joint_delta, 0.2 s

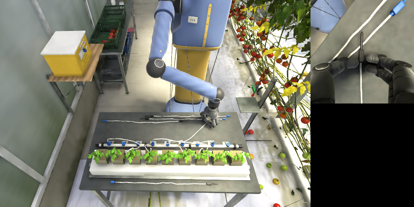R joints 76 5 -113 93 -66 -15 130, 602 144 783, 0 0 -100, 67 74 0, 17, tips 0 -21 159, 15 19 160, -15 19 160. Torso joints 857. Base. Camera 1507 -84 2056, -63 -13 -77, -15 99 -4

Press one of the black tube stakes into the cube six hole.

R497498499496502499498491t500505500i500495500m500495500 B500500500
